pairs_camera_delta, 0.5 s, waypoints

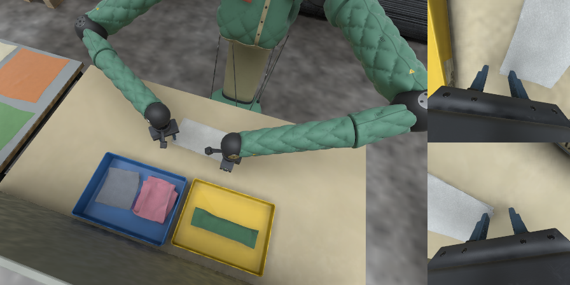R -206 -14 885, -4 40 92, -92 34 -18, 44. L 60 92 849, -3 39 92, 32 -87 38, 44. Base. Camera 847, 4 -39 -92

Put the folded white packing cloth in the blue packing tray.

R: position x=-3 y=-3 z=-25 rotation rx=+0.0 ry=+1.4 rz=+2.7 | L: position x=-4 y=-4 z=-26 | base forward=+0 left=+0 turn_left=+0.0
